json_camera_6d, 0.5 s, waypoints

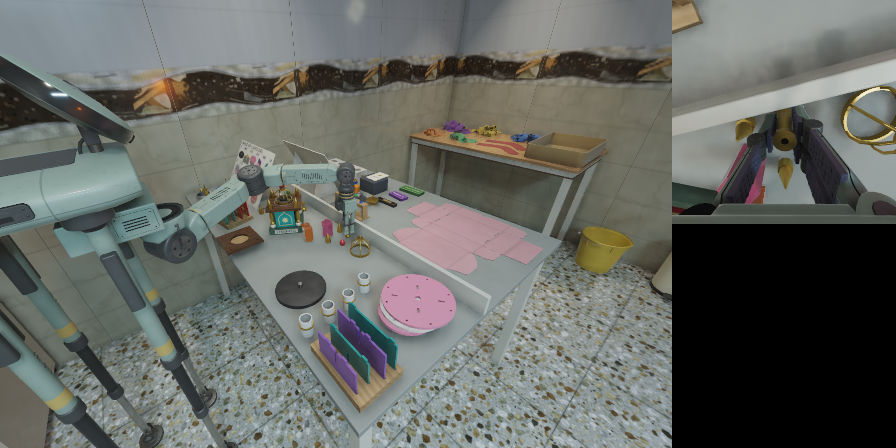R 49 18 1186, 4 86 51, 38 46 -80, 18. Base. Camera 663, -4 -86 -51
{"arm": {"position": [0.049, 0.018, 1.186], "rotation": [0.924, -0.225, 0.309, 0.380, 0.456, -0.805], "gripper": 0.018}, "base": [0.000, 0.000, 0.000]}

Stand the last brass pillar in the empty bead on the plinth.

{"arm": {"position": [0.022, -0.065, 1.140], "rotation": [0.938, -0.208, 0.278, 0.344, 0.452, -0.823], "gripper": 0.010}, "base": [0.000, 0.000, 0.000]}
